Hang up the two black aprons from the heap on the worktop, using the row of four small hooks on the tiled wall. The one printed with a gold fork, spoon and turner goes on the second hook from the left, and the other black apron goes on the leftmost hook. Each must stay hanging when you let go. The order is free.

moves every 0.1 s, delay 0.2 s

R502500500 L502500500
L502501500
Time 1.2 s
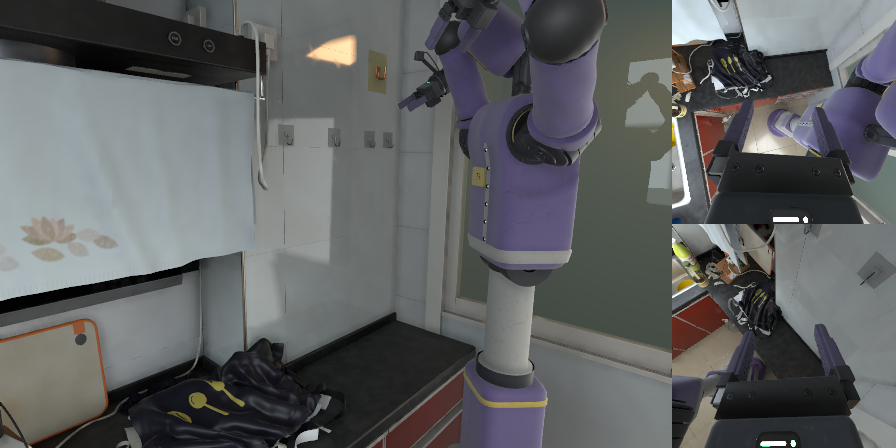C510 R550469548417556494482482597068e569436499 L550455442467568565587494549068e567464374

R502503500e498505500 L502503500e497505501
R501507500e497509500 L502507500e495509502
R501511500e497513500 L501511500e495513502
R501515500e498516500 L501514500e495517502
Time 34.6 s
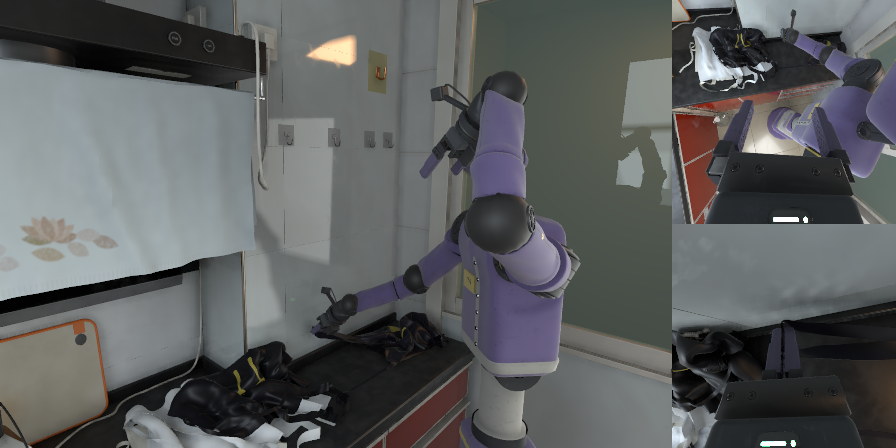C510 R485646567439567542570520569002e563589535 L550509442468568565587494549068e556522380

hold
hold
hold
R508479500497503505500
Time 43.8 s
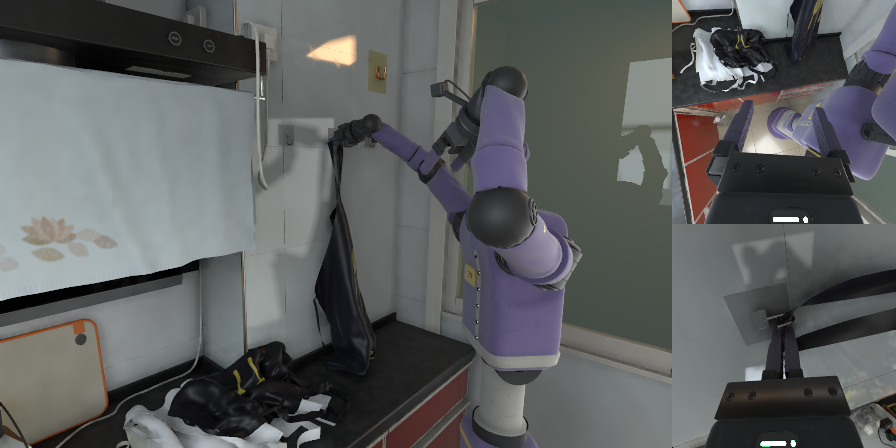C510 R498492592438525574516597480002e573512549 L550508442467568565587494549068e556521380

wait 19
R501499499500500500515
hold
hold
hold
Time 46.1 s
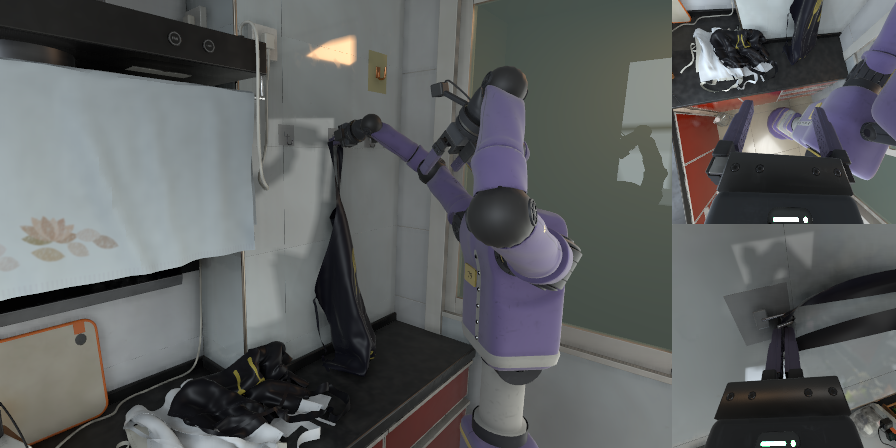C510 R498492592438525574516597480002e573512549 L550508442467568565587494549068e556521380

hold
hold
hold
hold
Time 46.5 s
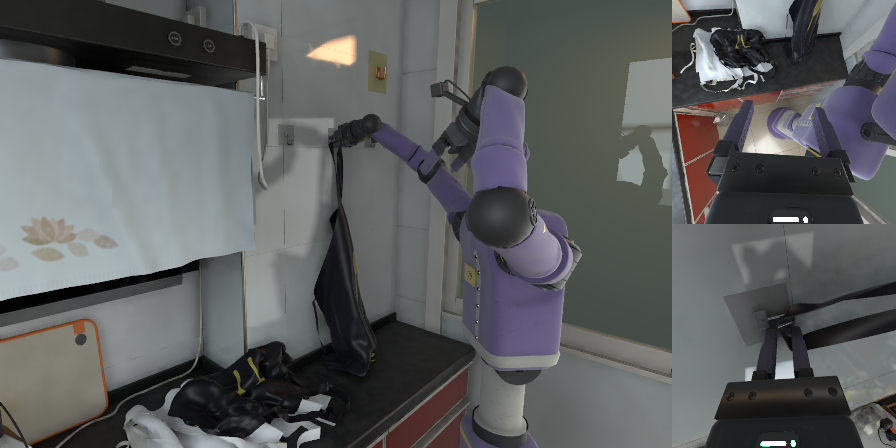C510 R498492592438525574516597480017e573512549 L550508442467568565587494549068e556521380

R511500490500500500507
R521501480
R527506472
R528513469
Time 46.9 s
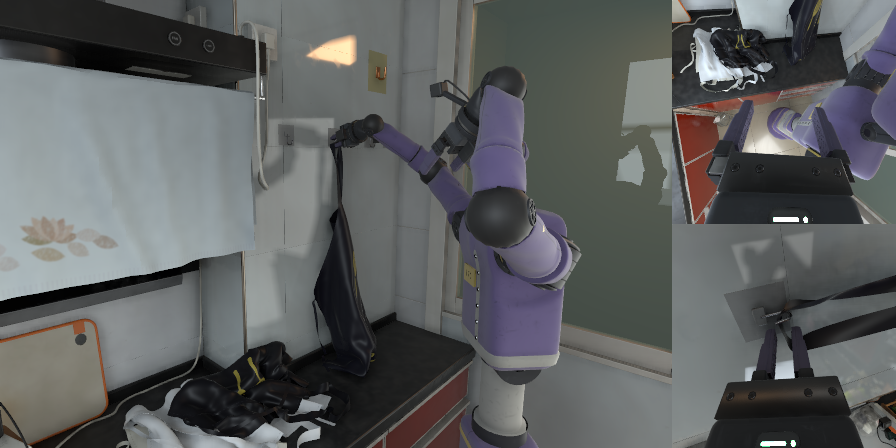C510 R500492589438525574516597480019e575513550 L549508442468568565587494549068e556521380

R519528474499498498500
R507543481498496496500
R501552486498496496500
R500554488498496496500
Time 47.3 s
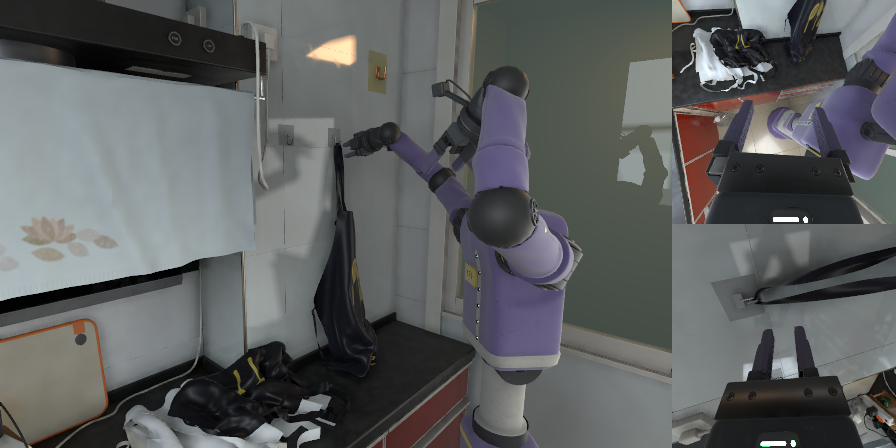C510 R510501578437526573518597481024e582521556 L550508442467568566587494549068e556521380

R500554488498495496500
R501554487497495496500
R501554487497496496500
R501554487498496495500e504537499
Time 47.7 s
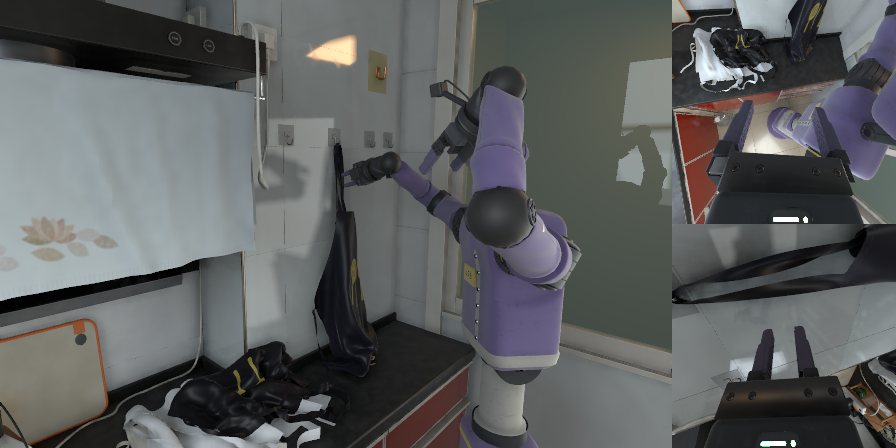C510 R509522574434530569523595480024e583538561 L549508443468568565587494549068e556521380

R501554487498496496500e508533497
R501554488498496496500
R501553487498495496500
R502552486498495496500
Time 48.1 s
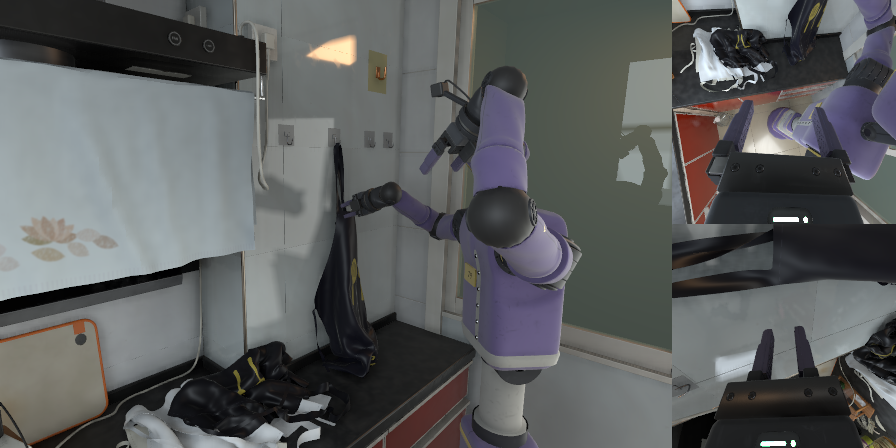C510 R508546568432536563530593478024e585556560 L550508442467568565587494549068e556521380

R502551485498496496500
R503551483498495496500
R504550480497494495500
R505549478496492493500
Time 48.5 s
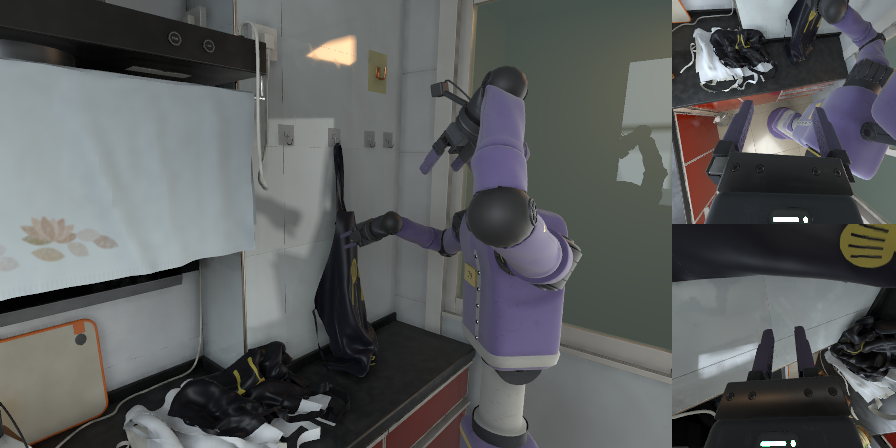C510 R508569563430542558536591478024e590568557 L550508442467568565587494549068e556521380

R506548476496491493500
R507548474496491493500e506509494
R507548472496491493500
R507548472496491492500
